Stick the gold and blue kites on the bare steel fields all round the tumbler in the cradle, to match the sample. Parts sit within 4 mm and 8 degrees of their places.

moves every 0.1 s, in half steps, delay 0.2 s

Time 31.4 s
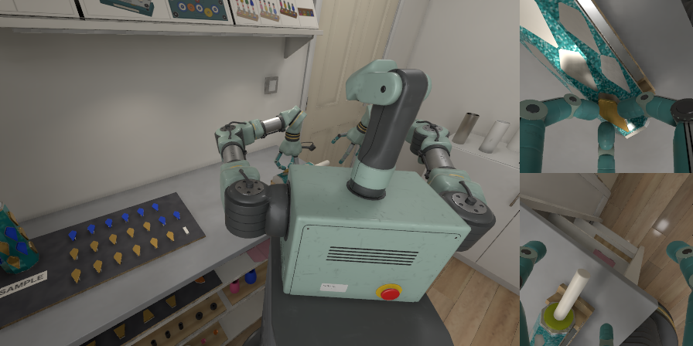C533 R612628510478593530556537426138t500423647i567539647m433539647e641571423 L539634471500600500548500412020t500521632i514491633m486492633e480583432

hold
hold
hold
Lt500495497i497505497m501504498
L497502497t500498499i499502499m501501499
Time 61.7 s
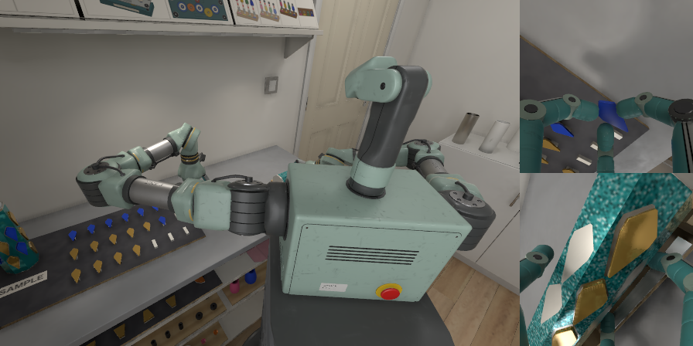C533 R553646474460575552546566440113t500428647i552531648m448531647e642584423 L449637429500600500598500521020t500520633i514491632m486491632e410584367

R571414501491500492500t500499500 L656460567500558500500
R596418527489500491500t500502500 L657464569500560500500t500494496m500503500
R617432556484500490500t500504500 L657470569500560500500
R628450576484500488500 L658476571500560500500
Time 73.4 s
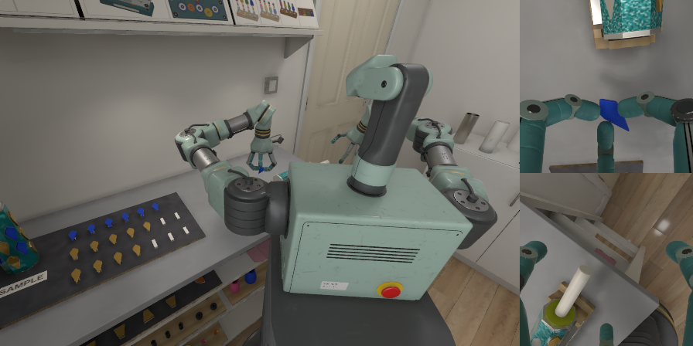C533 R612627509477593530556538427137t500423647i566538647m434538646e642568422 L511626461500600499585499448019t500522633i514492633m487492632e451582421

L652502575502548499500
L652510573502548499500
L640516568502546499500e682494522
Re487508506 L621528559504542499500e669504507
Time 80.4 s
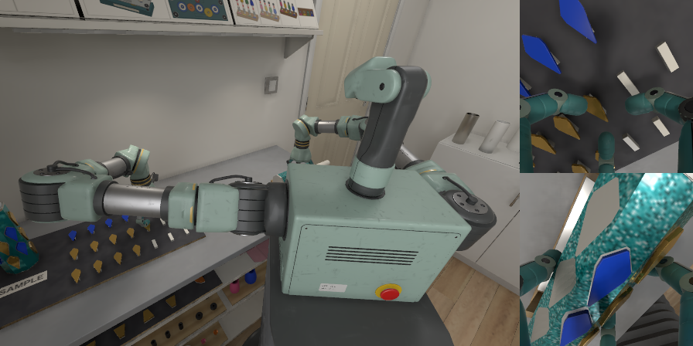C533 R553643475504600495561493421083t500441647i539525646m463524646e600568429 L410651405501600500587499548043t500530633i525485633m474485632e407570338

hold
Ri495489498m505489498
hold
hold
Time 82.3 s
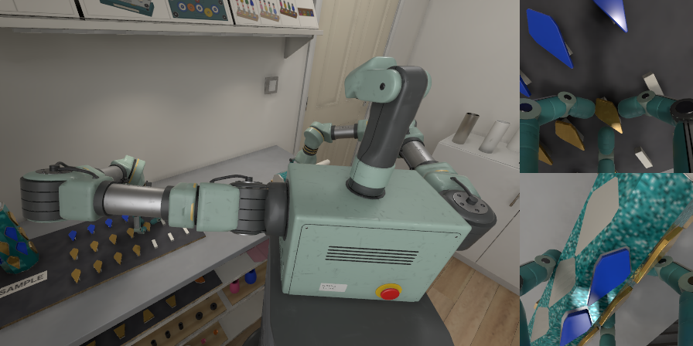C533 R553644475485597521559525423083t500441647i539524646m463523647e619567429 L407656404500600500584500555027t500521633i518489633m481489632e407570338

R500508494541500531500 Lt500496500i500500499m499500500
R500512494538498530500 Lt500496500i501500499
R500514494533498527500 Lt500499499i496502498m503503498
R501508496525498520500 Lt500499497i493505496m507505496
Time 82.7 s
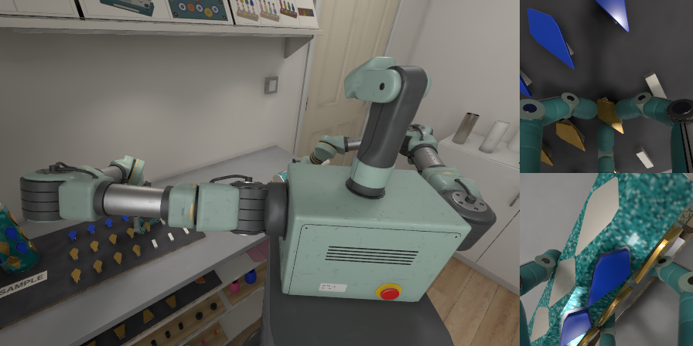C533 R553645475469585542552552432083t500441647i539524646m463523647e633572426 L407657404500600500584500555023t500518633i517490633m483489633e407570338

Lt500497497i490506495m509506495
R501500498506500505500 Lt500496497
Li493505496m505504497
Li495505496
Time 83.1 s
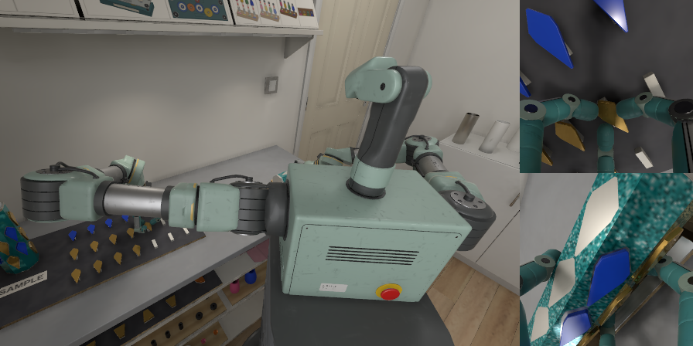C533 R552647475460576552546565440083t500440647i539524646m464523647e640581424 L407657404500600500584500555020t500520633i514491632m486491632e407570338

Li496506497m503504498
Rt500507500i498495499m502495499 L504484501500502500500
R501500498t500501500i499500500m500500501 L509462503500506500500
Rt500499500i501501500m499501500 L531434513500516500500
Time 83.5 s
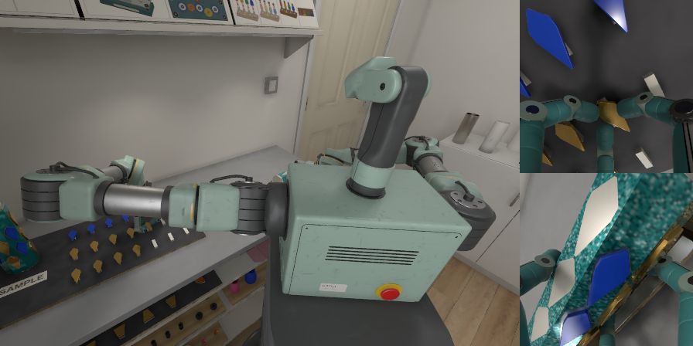C533 R552647475460575552546566440083t500440647i539524646m464523647e640581424 L407657404500600500584500555019t500521633i513490632m487491631e407570338

R501498498t500498500i503501500m497501500 L563412529500530500500t500493495i497507496m502504498
R503496497t500496500i504501500m496501500 L598406546500542500500
R503494497t500493500i512505500m488505500 L622412559500550500500
R508486491t500488500i518509500m479510500 L639426566500552500500
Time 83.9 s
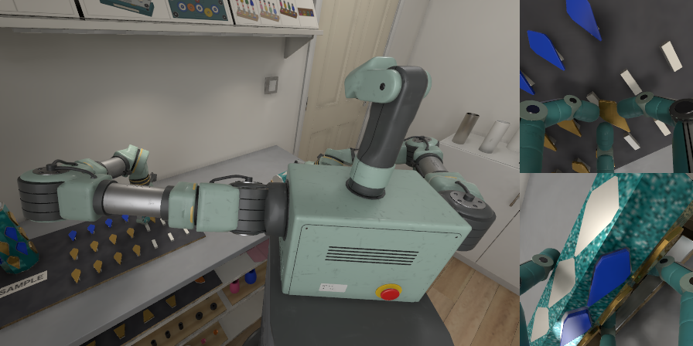C533 R552647474460575552546566440087t500438646i540525646m462525647e640582424 L412647407500600500589500546019t500521633i513491632m487491631e407569338

R514472483498500499500t500482500i523512500m475513500 L649438570500554500500i498507497m500504499
R527450479495500497500t500491501 L654448572500554500500e516570641
R545426484494500494500t500495500 L656454574500552500500e533568657
R571416501491500492500t500502500m497501499 L659460575500552500500
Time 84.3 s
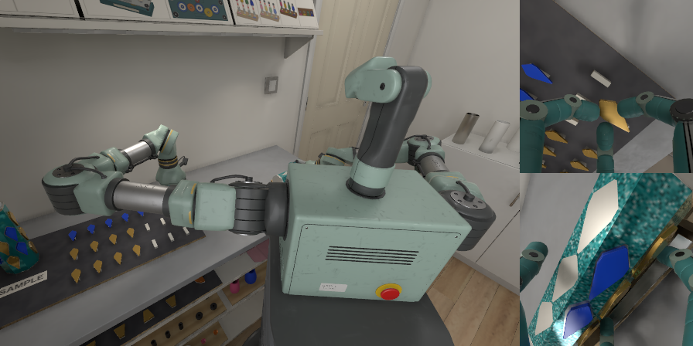C533 R553645473460576552546565440131t500421647i561536647m439536648e641580423 L434635418500600500598500518019t500521633i514492632m487491631e407576350

R599418528489500491500t500502499 L661464574500554500500
R617432556484500490500 L661470576500554500500
R628448576484500488500 L661474576500554500500
R629462588484500488500 L661478576500554500500
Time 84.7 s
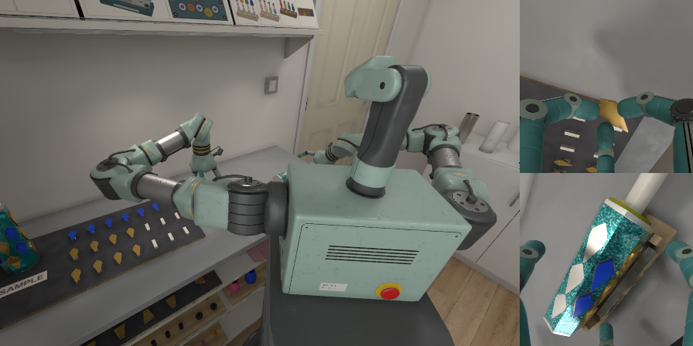C533 R565633475464580548549560437138t500422647i566538647m434538647e648569420 L459629431500600500599500488020t500521633i515492632m487492631e413585376

R631474594484500488500 L661482576500554500500t500492494m500504499
R630484596484500488500 L661484576502554499500e620478633
R628488599484500488500 L661488574502554499500
R621494595484500488500 L656492574502552499500
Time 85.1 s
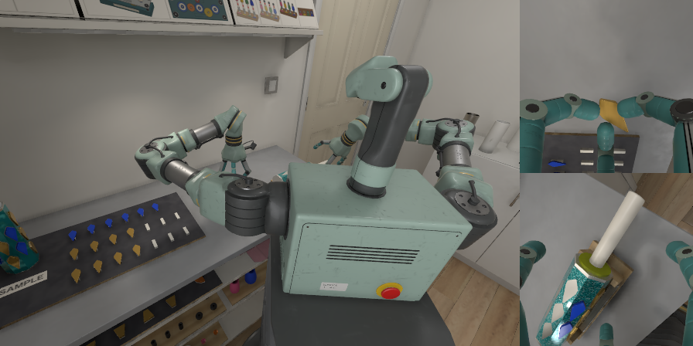C533 R586628489470587540553550431138t500423646i566538647m434538647e653563416 L485626444500600499591500459020t500521633i515492632m487492631e428586401

R610496586486500490500 L647496570502550499500
R593498572489500491500 L642500568502548499500
R562496546 L644504567502548499500e641488570
L646510568501550498500e648494561
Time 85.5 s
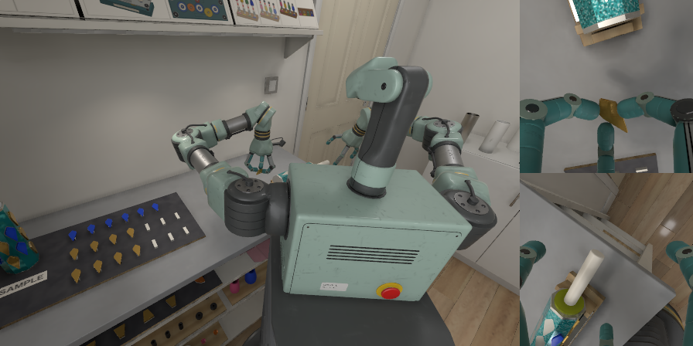C533 R606627505475592531555540427138t500423646i566538647m434538647e647565420 L510626456500600499575500434020t500521633i515492632m486491632e449582420

R512496505 L634524562501546498500e642508549
L612530552502540499500
L570526531502526499500
L534516515502514499500
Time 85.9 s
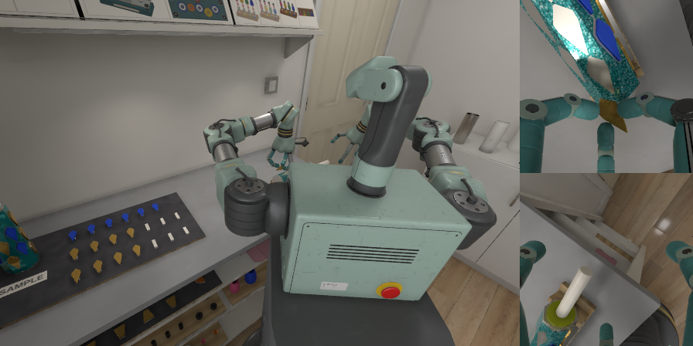C533 R611627510477593530556538426138t500423646i566538647m434538647e641567423 L533628468500600499555499417020t500521633i515492632m486491632e471580430

hold
hold
hold
hold
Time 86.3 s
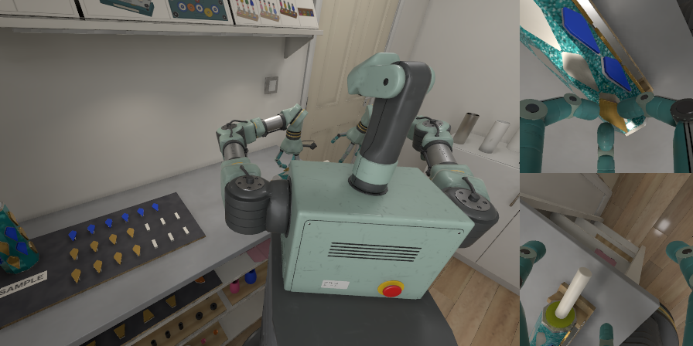C533 R612627510477593530556538426138t500423646i566538647m434538647e641567423 L539631471500600500548500412020t500521633i515492633m486491632e481581432

hold
hold
L497498497
L494498495
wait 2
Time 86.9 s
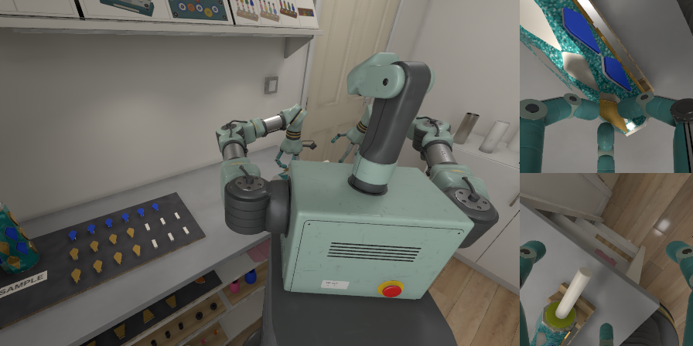C533 R612627510477593530556538426138t500423646i566538647m434538647e641567423 L539631471500600500548500412020t500521633i515492633m486491632e481581432

hold
L499500498
L499510498500496500500
L499522496500494500500
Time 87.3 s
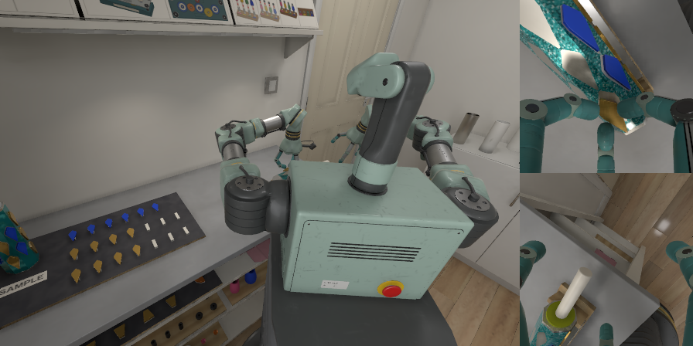C533 R612627510477593530556538426138t500423646i566538647m434538647e641567423 L539631471500600500548500412020t500521633i515492633m486491632e480582432

L497528497
L497528497
L497518497
hold
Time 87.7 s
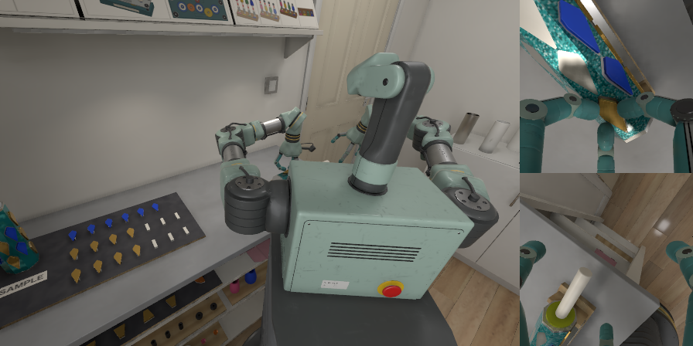C533 R612627510477593530556538426138t500423646i566538647m434538647e641567423 L539635471500600500550500413020t500521633i515492633m486491632e480584432

hold
hold
Lt500494497i497504498m501504499
L498502499t500498499i499502499m500501499
L498500499t500501500i501500500m499500500
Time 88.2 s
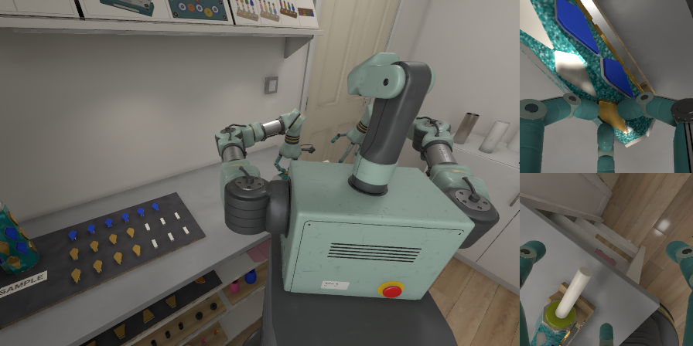C533 R612627510477593530556538426138t500423646i566538647m434538647e641567423 L539636471500600500550500413021t500521631i515492632m486491632e480585432

L498496499t500502500i502499500m498499500
L499488498t500504500i503498500m497498500
L496478495t500505500i504497500m496497500
L483468484500496500500t500508501i509494500m491495500
L464464471500490500500t500505501m492496501
L432468450500478500500
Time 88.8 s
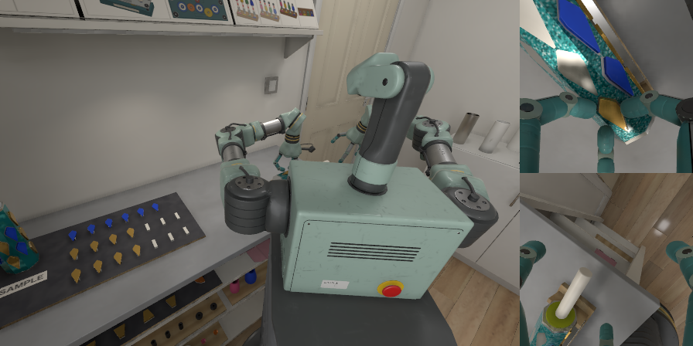C533 R612627510477593530556538426138t500423646i566538647m434538647e641567423 L539634471500600500550500414029t500525631i519490632m482489632e480584432

L401472430500468500500e398508468
L378480414500460500500
L364486404500456500500
L361492400500452500500m499500500
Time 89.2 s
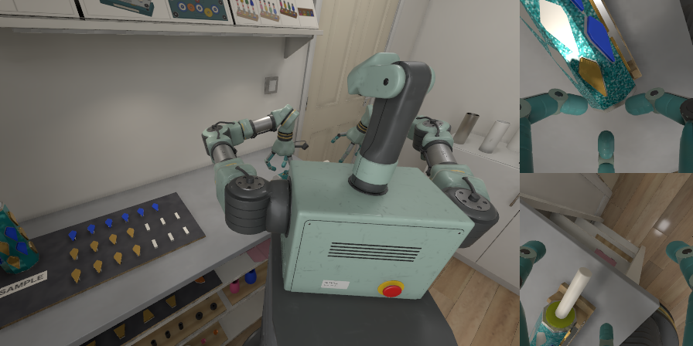C533 R612627510477593530556538426138t500423646i566538647m434538647e641566423 L528629463500600500560500420043t500530632i526485632m475486633e470582429

L358496399498452501500
L360502396498450501500e370522402
L358504397498452501500e377520391
L360506396498452501500
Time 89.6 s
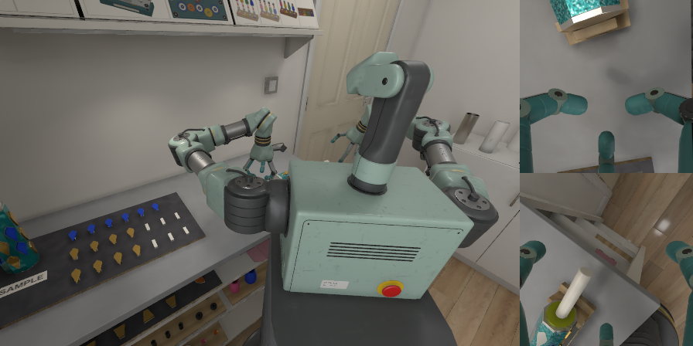C533 R611627510477593530556538426138t500423646i566538647m434538647e641566423 L505628447500600501579500439043t500530632i526485632m475486633e447585418

L360508398498452501500
L360510398498452501500
L360512398498452501500
L360514398498452501500
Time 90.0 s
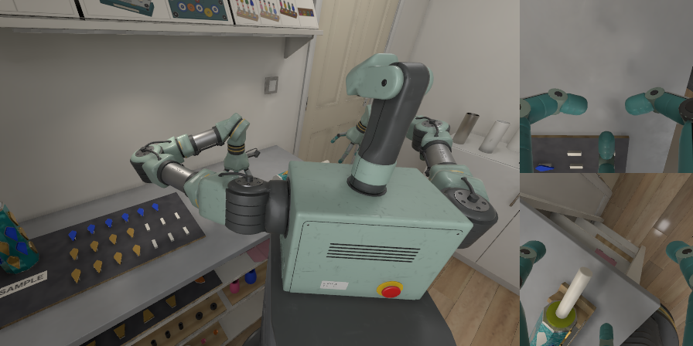C533 R611627510477593530556538426138t500423646i566538647m434538647e641567423 L483630431501600500593500462043t500530632i526485632m474485633e426588398

L362516398499452502500
L362518398499452502500
L364520397501452502500
L363522400500452500500
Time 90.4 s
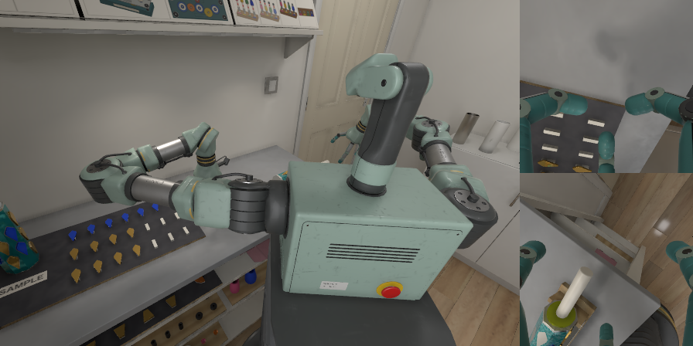C533 R611627510477593530556538426138t500423646i566538647m434538647e641567423 L460633414500600500599500488043t500530632i526485632m474485633e411584369

L365526399500450500500
L365532401500450500500
L365538401501452502500e524436373
L368548402501452502500e525460396
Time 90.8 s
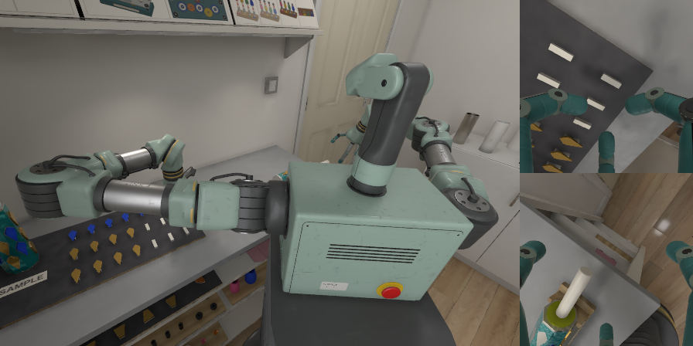C533 R611627510477593530556538426138t500423646i566538647m434538647e641567423 L438637398500600500599500516043t500530632i526485632m474485633e407568339

L373558407501452502500
L394572421500456500500
L421576440500462500500
L455556463501476502500
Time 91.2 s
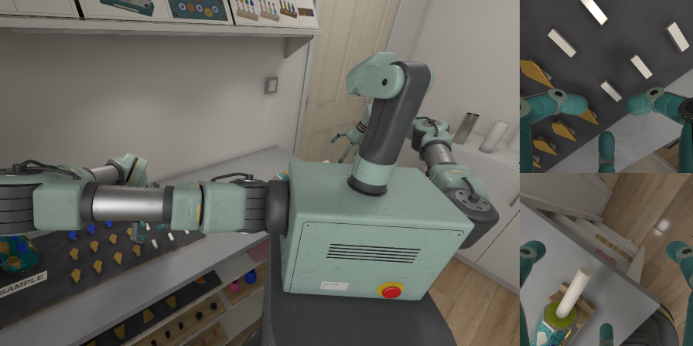C533 R611627510477593530556538426138t500423646i566538647m434538647e641567423 L416646383500600500591500542043t500530632i526485632m474485633e412559320

L480530481
L494508494501496502500
L501500496
hold
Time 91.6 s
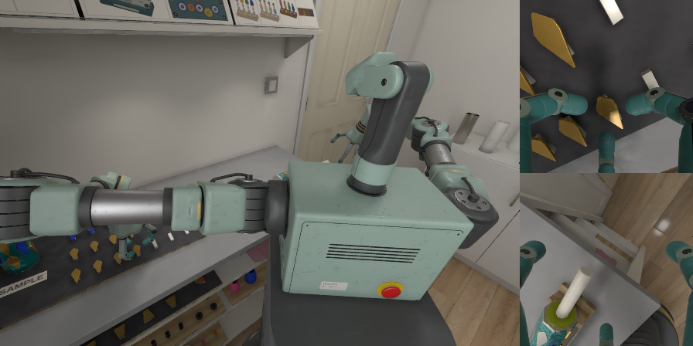C533 R611627510477593530556538426138t500423646i566538647m434538647e640567423 L408655377500600500584500554043t500530632i526485632m474485633e412560317

hold
L502504499t500494500i496502500m504502500
L502508499500498500500
Li496502500m504502500
Lt500497500i496503500m504502500
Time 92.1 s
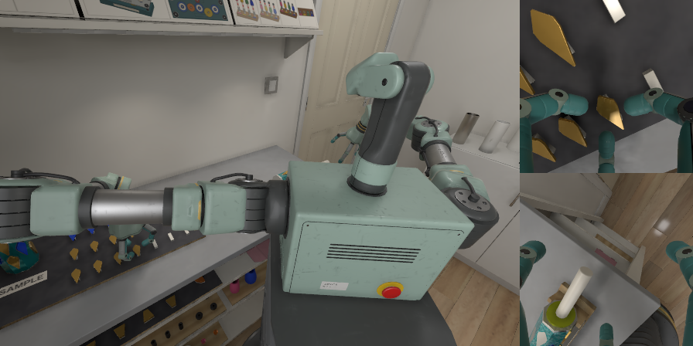C533 R611627510477593530556538426138t500423646i566538647m434538647e640567423 L408656377500600500584500554039t500527632i524486632m476486633e412560316

Li496503500m504502500
L503498497t500498500i496503500m504503500
Lt500497500i496502500m504503500
Lt500497500i496502500m504503500
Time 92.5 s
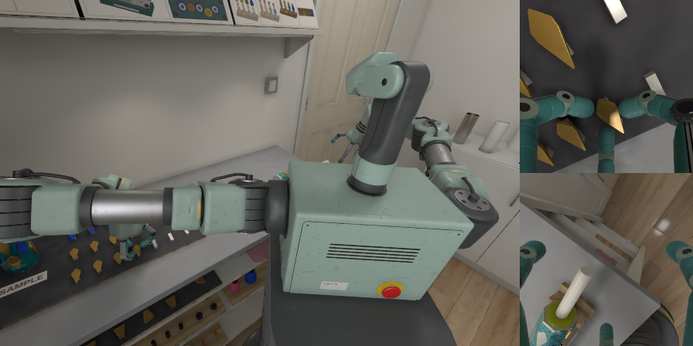C533 R611627510477593530556538426138t500423646i566538647m434538647e640567423 L408657377500600500584500555029t500523632i519489633m481489633e412560317

Lt500497500i496502500m505502500
Lt500496500i499500500m500500499
Lt500496500i500500499m499500499
Lt500500499i497502498m503503498
Lt500498498i494504496m507505496
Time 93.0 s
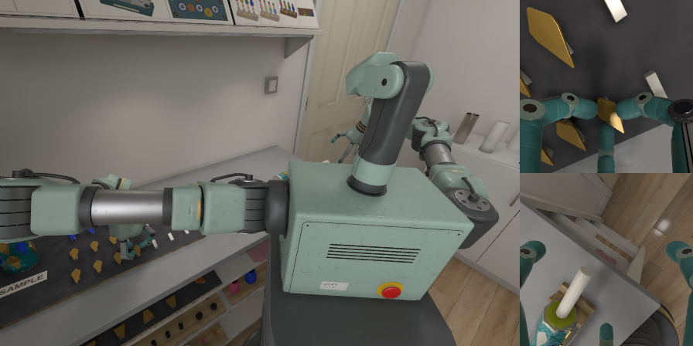C533 R611627510477593530556538426138t500423646i566538647m434538647e640567423 L408657377500600500584500555022t500519633i516490633m484490633e412560317

Lt500497497i492505495m509506495
Li494505496m506504497
hold
Li496505497m503504498
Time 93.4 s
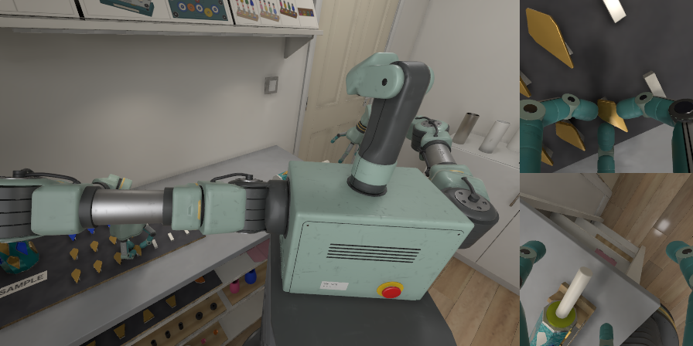C533 R611627510477593530556538426138t500423646i566538647m434538647e640567423 L409657377500600500584500555020t500520633i515490632m486491632e412560317

hold
L504498499
hold
hold
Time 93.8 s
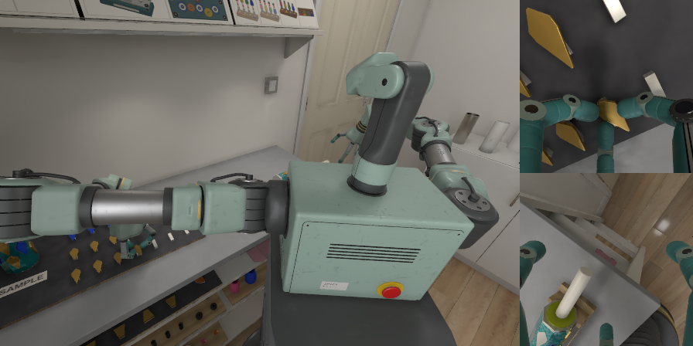C533 R611627510477593530556538426138t500423646i566538647m434538647e640567423 L409657377500600500584500555020t500521633i514491632m487491632e412560317

Lt500494496i497506498m502504499
hold
hold
L507476502501504502500
L517452509501508502500e503492497
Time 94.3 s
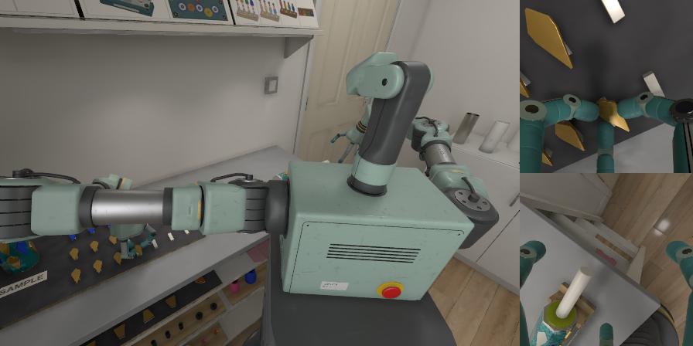C533 R611627510477593530556538426138t500423646i566538647m434538647e640567423 L409657377500600500584500555019t500521633i514491632m487491632e412560317

L544424528501520502500i498506497m501504498e502488506
L573412549500530500500e495496525
L603414569500538500500
L619424583500542500500
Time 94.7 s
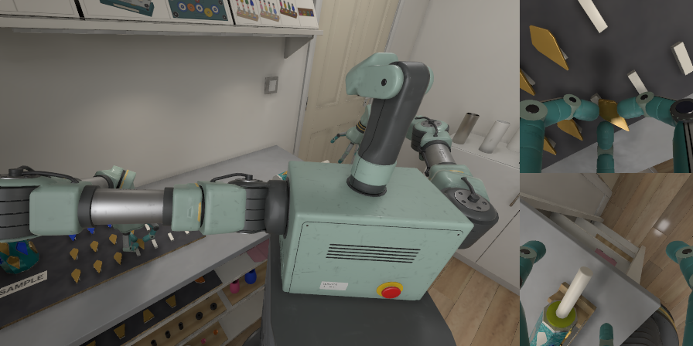C533 R611627510477593530556538426138t500423646i566538647m434538647e640567423 L412649380499600500587500549019t500521633i514491633m488492632e413559316

L630436590500546500500t500493496m500504499
L635446593499546498500
L640454595499546498500
L642460595500546500500
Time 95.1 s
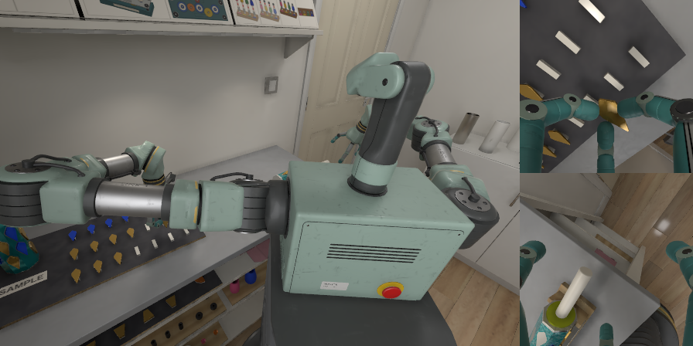C533 R611627510477593530556538426138t500423646i566538647m434538647e640567423 L431637394499600500596501527020t500521633i515491633m487492632e410560326

L642466597500546500500
L642468597502544499500e538614706
L644472596501544498500
L644474596500544500500
